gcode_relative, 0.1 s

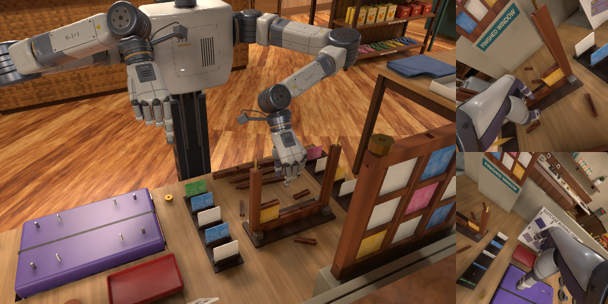R 523 -210 347, 0 0 -100, 100 0 0, 72, tips 15 -12 123, 15 105 124, 6 43 74, -10 40 66, -22 39 60. L 570 88 119, 0 0 -100, -100 3 0, 13, tips 15 -27 125, 15 -67 126, 6 -43 72, -10 -41 65, -21 -39 59. Base. Camera 1133 -299 719, -74 29 -60, 39 92 -3

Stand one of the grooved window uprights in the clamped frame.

T1 G91 G1 X0.0 Y0.0 Z0.0 A0.0 B0.0 C0.0 S71.3
T2 G91 G1 X-12.8 Y14.7 Z-9.8 A0.0 B-0.1 C-0.8 S12.9
T2 M100 (middle) 0.1 0.2 1.2
